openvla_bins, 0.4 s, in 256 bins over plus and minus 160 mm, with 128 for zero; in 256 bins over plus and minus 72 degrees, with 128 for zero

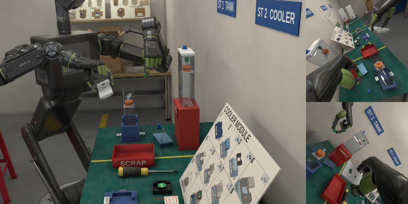R -181 -55 1309, 43 90 7, 90 -43 1, 28, tips 14 17 124, 14 76 125, 7 45 62, -10 43 56, -22 41 51. L -26 -121 1504, -9 96 28, -20 -29 94, 3, tips 16 -34 124, 17 -60 125, 7 -45 62, -10 -42 56, -22 -42 50. Base. Camera 1389, -3 -95 -31

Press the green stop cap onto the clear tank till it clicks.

128 128 128 128 128 128 34 128 128 128 128 128 128 128 128 128 128 128 128 128 128 128 75 148 90 129 139 131 0 128 128 128 128 128 128 128 128 128 128 128 128 128 128 128 128 128 128
